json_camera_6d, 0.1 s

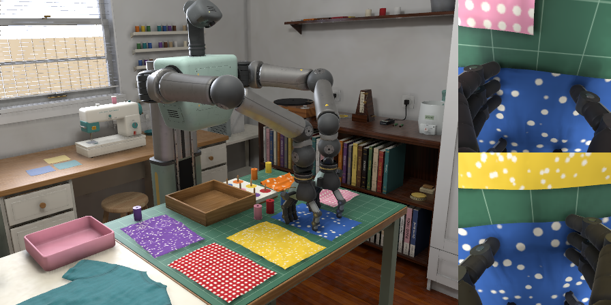R 245 233 1392, 3 96 28, -67 -19 72, 81, tips 0 -52 144, 23 44 147, 0 47 146, -23 46 146. L 348 204 1481, 2 96 27, 67 19 -71, 84, tips 0 53 145, 23 -48 146, 0 -49 146, -23 -49 147. Base. Camera 624, -4 -96 -27
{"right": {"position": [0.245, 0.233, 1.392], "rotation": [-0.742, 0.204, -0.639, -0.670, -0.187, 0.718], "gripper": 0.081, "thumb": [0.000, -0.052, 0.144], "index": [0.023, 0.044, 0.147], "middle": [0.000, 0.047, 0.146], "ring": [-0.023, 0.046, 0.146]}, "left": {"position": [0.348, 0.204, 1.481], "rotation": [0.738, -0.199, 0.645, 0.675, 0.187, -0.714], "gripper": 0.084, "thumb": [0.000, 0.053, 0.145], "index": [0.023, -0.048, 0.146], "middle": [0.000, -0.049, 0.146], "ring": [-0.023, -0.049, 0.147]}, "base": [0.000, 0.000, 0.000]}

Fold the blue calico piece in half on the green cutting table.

{"right": {"position": [0.245, 0.234, 1.393], "rotation": [-0.742, 0.203, -0.639, -0.670, -0.190, 0.718], "gripper": 0.063, "thumb": [0.000, -0.046, 0.144], "index": [0.023, 0.039, 0.147], "middle": [0.000, 0.041, 0.146], "ring": [-0.023, 0.041, 0.146]}, "left": {"position": [0.348, 0.207, 1.482], "rotation": [0.738, -0.199, 0.645, 0.674, 0.185, -0.715], "gripper": 0.079, "thumb": [0.000, 0.054, 0.145], "index": [0.023, -0.043, 0.146], "middle": [0.000, -0.043, 0.146], "ring": [-0.023, -0.044, 0.147]}, "base": [0.000, 0.000, 0.000]}
